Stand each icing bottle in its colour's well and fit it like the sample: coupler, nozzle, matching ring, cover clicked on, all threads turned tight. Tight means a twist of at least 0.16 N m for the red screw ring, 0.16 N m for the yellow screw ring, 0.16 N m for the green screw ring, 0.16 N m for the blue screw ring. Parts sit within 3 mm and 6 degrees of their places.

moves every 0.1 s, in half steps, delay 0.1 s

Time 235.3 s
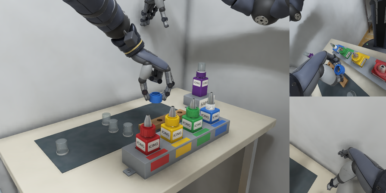C520 R509514489500600500430500571096t515488623i521606624m504606625r487607622l472604602e598501459 L512557416500600500403500475030t515476624i524431625m506430625r490459557l479459552e469477344

L622478531
L615486526
L603494524r500498499
L577502518
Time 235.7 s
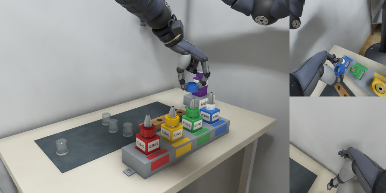C520 R509514489500600500430500571096t515488623i521606624m504606625r487607622l472604602e598501459 L538552423500600500403500475031t515476624i523431625m506430625r490458556l478458551e477473358

L552506512
L527508505t501485496
L510508502i499508498
Lm499507498
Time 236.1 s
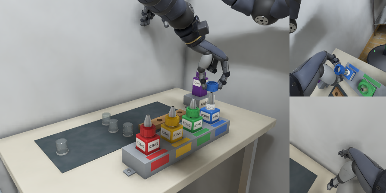C520 R509514489500600500430500571096t515488623i521606624m504606625r487607622l472604602e598501459 L551553426500600500403500475031t515476624i523431625m506430625r490457556l478458551e483472365

hold
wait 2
L500502500
L500506500
L501514499
